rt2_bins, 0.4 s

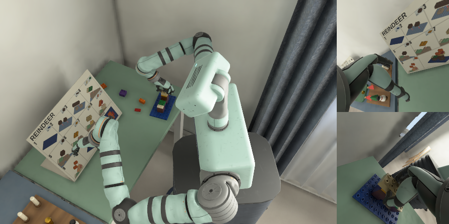R 201 -460 74, 1 1 -100, -93 37 -1, 17, tips 14 19 90, 14 58 92, 6 37 53. L 517 -55 230, 0 0 -100, -100 0 0, 81, tips 13 10 103, 18 -89 104, 3 -89 105. Base. Camera 237 546 1303, -3 -58 -81, -100 6 0

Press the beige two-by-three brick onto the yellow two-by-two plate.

0 128 128 132 129 130 126 197 127 119 130 126 140 132 128 128 128 128 128 128 128 128 128 0 128 128 128 128 128 128 128 128 128 128 128 128
